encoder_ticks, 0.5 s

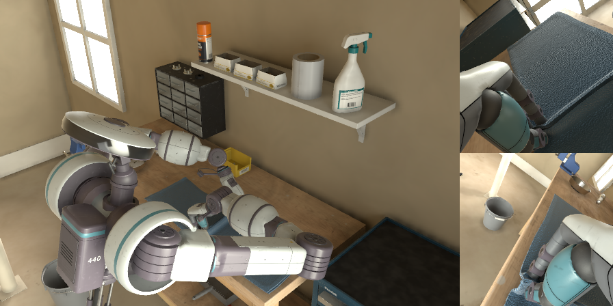R joints 87 26 -93 117 66 -49 2, 460 174 37, 1 3 -100, -1 100 3, 5, tips 21 37 154, 30 61 155, 7 63 155. L joints 97 53 -99 98 115 -49 -61, 651 171 36, 1 -3 -100, 0 100 -3, 4, tips 21 -39 153, 30 -64 155, 5 -62 155. Torso joints 515. Camera -391 -1009 1255, 57 65 -50, 74 -67 -3
3040,2345,990,3377,2804,1489,2065,5,21,37,154,30,61,155,7,63,155,3155,2654,926,3161,3361,1488,1355,4,21,-39,153,30,-64,155,5,-62,155,515

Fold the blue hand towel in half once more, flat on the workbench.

3129,2366,1046,3424,2917,1421,2075,0,26,77,139,28,38,144,7,50,149,3256,2647,932,3197,3373,1426,1444,0,25,-75,139,28,-39,144,7,-49,148,516
